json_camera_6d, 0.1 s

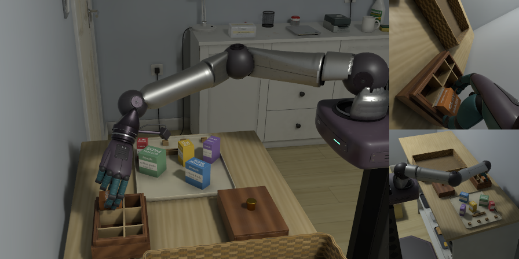R -209 166 1111, -39 85 35, 15 44 -89, 56, tips 15 11 125, 24 82 125, 6 83 125, -10 41 63, -22 39 58. Base. Camera 725, 0 -90 -45
{"arm": {"position": [-0.209, 0.166, 1.111], "rotation": [0.906, 0.295, 0.303, 0.155, 0.436, -0.886], "gripper": 0.056, "thumb": [0.015, 0.011, 0.125], "index": [0.024, 0.082, 0.125], "middle": [0.006, 0.083, 0.125], "ring": [-0.010, 0.041, 0.063], "little": [-0.022, 0.039, 0.058]}, "base": [0.000, 0.000, 0.000]}

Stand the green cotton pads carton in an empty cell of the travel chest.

{"arm": {"position": [-0.203, 0.133, 1.112], "rotation": [0.912, 0.312, 0.267, 0.111, 0.439, -0.892], "gripper": 0.070, "thumb": [0.015, 0.004, 0.125], "index": [0.024, 0.089, 0.125], "middle": [0.006, 0.089, 0.125], "ring": [-0.010, 0.042, 0.065], "little": [-0.021, 0.039, 0.060]}, "base": [0.000, 0.000, 0.000]}
